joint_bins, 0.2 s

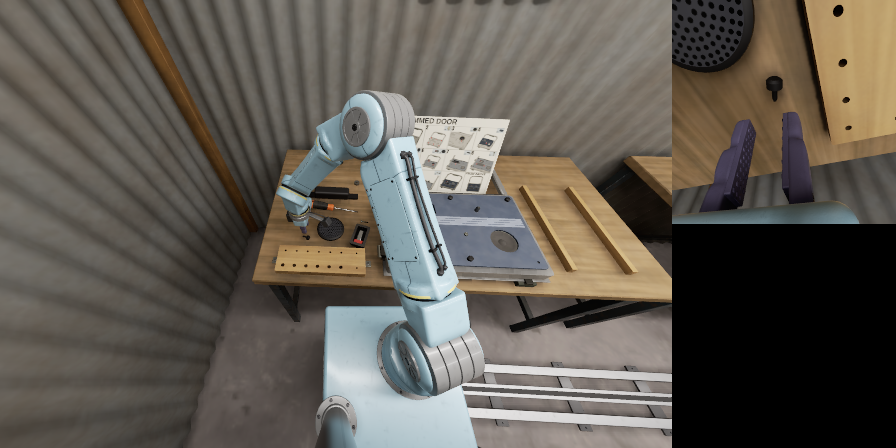R joints -19 47 27 108 -48 41 -23, 449 297 82, 0 -3 -100, -99 13 0, 24. Torso joints 563. Base. Head 0 55. Camera 12 185 740, 57 0 -82, 0 -100 0

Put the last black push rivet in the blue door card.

126 127 123 130 137 117 155 85 128 128 128 128 128 128
